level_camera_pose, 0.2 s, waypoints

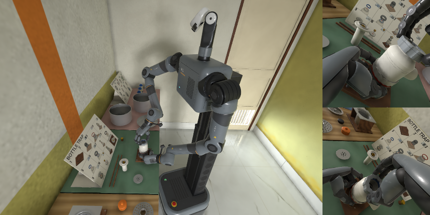R -99 775 745, 2 100 -1, -82 1 -57, 47, tips 16 14 124, 26 78 124, 6 78 124, -13 42 57. L -93 888 737, -43 37 82, 85 -12 51, 35, tips 17 -12 124, 27 -82 125, 6 -45 64, -14 -43 57. Base. Camera 930, 2 54 84, 100 -4 0
R475694436502600499418501443047t500500500i500500500m500500500r500500500 L477722434457537582585488551035t500500500i500500500m500500500r500500500 B500500500

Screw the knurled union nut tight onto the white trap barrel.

R475694436501600500401501485033t504532492i499483496m500484495 L477722434457537582585488551020t505467493i497531492m500501501
